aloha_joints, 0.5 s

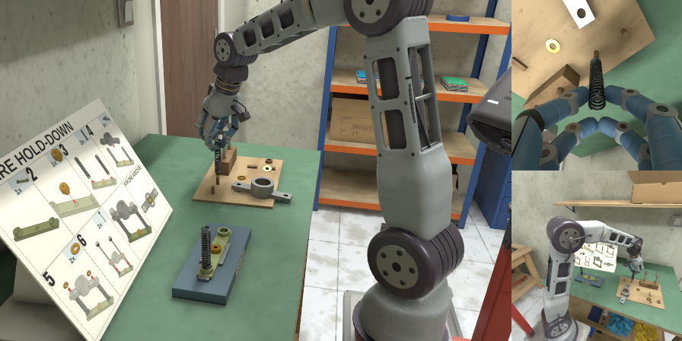R joints 36 12 104 0 46 -91, 774 -333 127, 26 -19 -95, 58 81 0, 13, tips 18 -14 147, 18 15 147, -18 8 144, -18 -6 144. Torso joints 245. Base. Camera 491 690 533, 15 -90 -42, -98 -18 3
[0.632, 0.209, 1.811, 0.003, 0.796, -1.585, 0.10, 0.018, -0.014, 0.147, 0.018, 0.015, 0.147, -0.018, 0.008, 0.144, -0.018, -0.006, 0.144, 0.245, 0.000, 0.000, 0.000]

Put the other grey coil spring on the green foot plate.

[0.567, 0.076, 1.867, 0.015, 0.886, -1.606, 0.00, 0.018, -0.009, 0.145, 0.018, 0.005, 0.143, -0.018, 0.007, 0.143, -0.018, -0.005, 0.143, 0.245, 0.000, 0.000, 0.000]
